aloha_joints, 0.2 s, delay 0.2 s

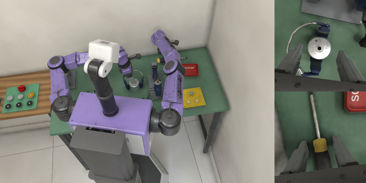R joints 94 3 56 35 73 94 76, 683 -176 21, 10 -32 -94, -96 -29 0, 52. L joints 88 34 95 113 59 95 -22, 439 14 107, 8 -24 -97, -95 -32 0, 71. Torso joints 638. Base. Camera -450 -303 1281, 55 19 -82, 19 -98 -9
[1.531, 0.598, 1.655, 1.968, 1.031, 1.664, -0.377, 0.76, 1.633, 0.049, 0.976, 0.616, 1.274, 1.638, 1.334, 0.55, 0.638, 0.000, 0.000, 0.000]

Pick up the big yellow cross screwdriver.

[1.609, 0.588, 1.693, 1.951, 1.093, 1.734, -0.409, 0.76, 1.623, 0.047, 0.978, 0.605, 1.276, 1.632, 1.330, 0.55, 0.638, 0.000, 0.000, 0.000]
